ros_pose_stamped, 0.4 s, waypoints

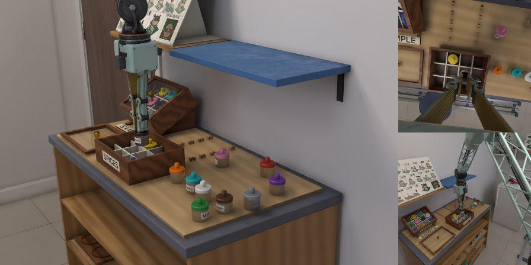R 731 -338 976, 0 0 -100, 1 -100 0, 12. Base. Camera 58 -1771 1480, 49 81 -33, 85 -53 -4
pose: {position: {x: 0.7314, y: -0.3383, z: 0.9760}, orientation: {x: -1.000, y: -0.003, z: 0.001, w: 0.002}}
gripper: {position: 0.0122}
base: {forward: 0.0000, left: 0.0000, turn_left: 0.000}

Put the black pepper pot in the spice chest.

pose: {position: {x: 0.7315, y: -0.3383, z: 0.9221}, orientation: {x: -1.000, y: -0.003, z: 0.001, w: 0.001}}
gripper: {position: 0.0000}
base: {forward: 0.0000, left: -0.0001, turn_left: 0.000}
